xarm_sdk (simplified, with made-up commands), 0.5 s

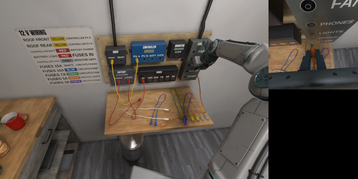R 744 -32 1141, 49 19 -85, 36 -93 0, 13. Base. Head 15 43. Camera 4 171 1577, 71 18 -68, 25 -97 0
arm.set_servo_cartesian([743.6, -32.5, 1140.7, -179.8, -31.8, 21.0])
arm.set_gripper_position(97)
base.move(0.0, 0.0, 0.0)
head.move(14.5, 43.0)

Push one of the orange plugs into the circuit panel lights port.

arm.set_servo_cartesian([760.9, -25.9, 1137.4, -180.0, -31.7, 21.0])
arm.set_gripper_position(4)
